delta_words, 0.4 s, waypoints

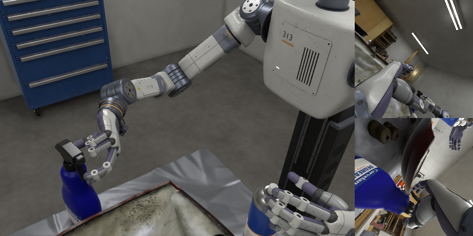R -211 520 503, -71 14 -69, 70 3 -71, 81, tips 15 -1 124, 24 96 125, 6 95 125, -9 40 62, -22 40 55. L 185 427 365, -76 -16 63, 52 44 74, 96, tips 15 12 123, 21 -106 124, 4 -106 125, -13 -107 122, -28 -104 102. Camera 1588, 0 61 79, 100 -1 0

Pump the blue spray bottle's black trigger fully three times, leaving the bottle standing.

R near 1 tipaway 0 close 6t500503501i500496501m500497501r500500504l500499504 L right 0
